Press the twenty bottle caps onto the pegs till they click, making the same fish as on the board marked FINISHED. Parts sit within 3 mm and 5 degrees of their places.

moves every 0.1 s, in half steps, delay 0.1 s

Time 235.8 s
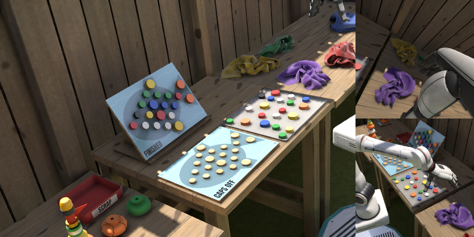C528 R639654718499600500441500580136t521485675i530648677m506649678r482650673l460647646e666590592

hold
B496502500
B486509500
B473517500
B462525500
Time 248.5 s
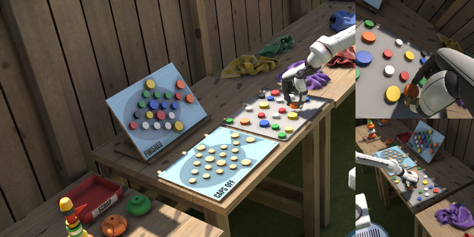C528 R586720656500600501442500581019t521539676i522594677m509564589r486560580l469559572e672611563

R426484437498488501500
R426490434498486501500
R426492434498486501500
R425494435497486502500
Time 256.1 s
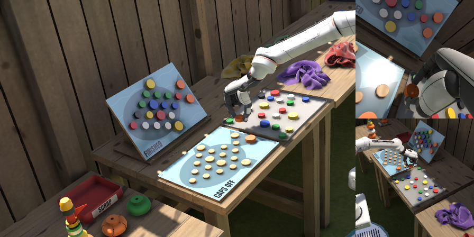C528 R528717637500600501429500570018t521538676i521594678m509562591r486558581l469559574e643615579

R471510435498488501500t501510498i502490498m500501499r500502498
R479514454498490501500t501509498i501491498r500502498l500500499
R490510475t501507498i501493498
R499502491t500506499i500494499
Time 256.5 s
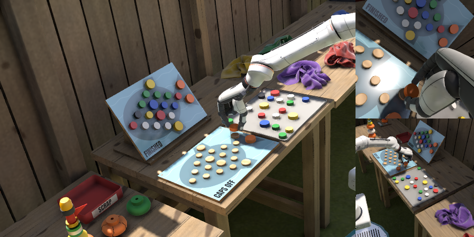C528 R522719625500600501423500564019t521538676i522594678m509564590r486561579l469559572e641615577

Ri500495499r500500501l501500501
Rt501508498i501492498
R503500501i501492498
R503514501t500506499i501493499r500501499
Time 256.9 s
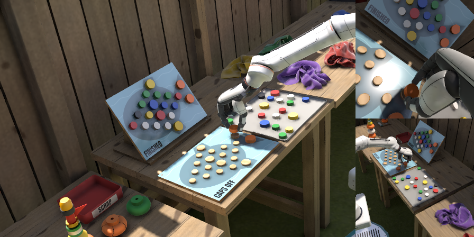C528 R522720624500600500423500564019t521538676i521594678m509564589r486561580l469559573e641615576

R502530499t500508498i501493498
R502536499t500511498i501490498
R502530499t501510498l500500499
R503516501t501511498
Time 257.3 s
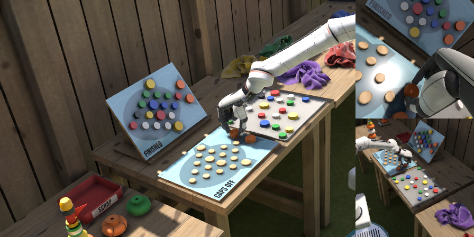C528 R522726624500600500423500564019t521539676i521594678m509564589r486561580l469559573e639616577

Rt501510498
Rt501509498i502492498
Rt500507498
Rt500505499i501495499
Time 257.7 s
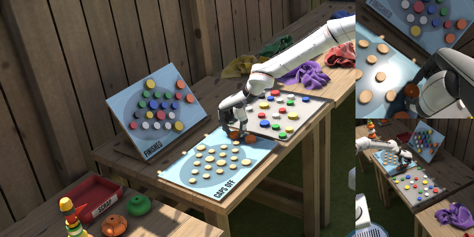C528 R522727624500600500423500564019t521539676i521594678m509564589r486561579l469559572e638616577

R503500501t500502500i500498500
R503498501t500500501i499501500
Rt500499500i499501500
Rt500498500i499502500
